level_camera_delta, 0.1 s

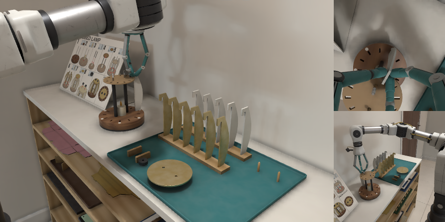R -124 293 1054, -1 100 1, 54 1 -84, 5, tips 0 -11 200, 6 4 199, -6 5 199. Base. Camera 478, 0 39 92, 100 1 0

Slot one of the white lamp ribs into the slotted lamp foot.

R500500500500500500509t500495500i507503500m494502500 B500500500
